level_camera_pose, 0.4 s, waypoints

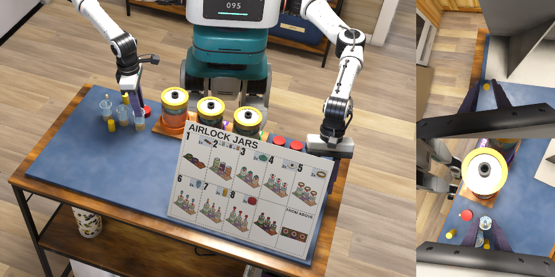R -181 1212 1266, 13 99 -1, -7 0 -100, 33. L 385 1227 963, -3 94 -34, -100 0 8, 37. Base. Camera 1318, 3 73 68, 100 -4 0
R455803567513599499493500400033 L596807491497594466400500508037 B500500500

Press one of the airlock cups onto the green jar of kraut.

R459780563512599499492500400020
